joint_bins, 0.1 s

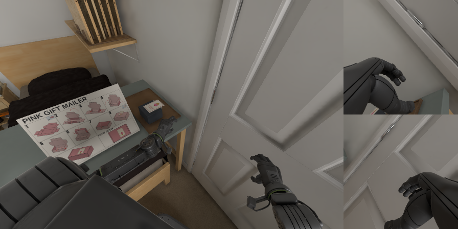R joints -10 32 -18 137 2 -53 27, 439 -149 949, 45 12 -88, 86 23 47, 58, tips 12 4 104, 18 75 105, 3 75 105, -11 75 103, -23 76 91. L joints -10 32 -17 112 -46 -25 77, 518 238 902, 73 -4 -68, -68 -2 -73, 38, tips 13 -14 105, 20 -63 105, 5 -64 105, -9 -34 56, -18 -33 50. Torso joints 775. Base. Head 28 46. Camera 123 38 1446, 61 33 -72, 47 -88 0

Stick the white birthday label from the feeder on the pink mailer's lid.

128 128 128 128 128 128 128 183 128 128 128 128 128 128 128 128 128 128 128 128 128 128 128 132 112 136 117 99 128 144 104 128 128 128 128 128 128 128 128 128 128 128 128 128 128 128 128 128 128 128 128 128
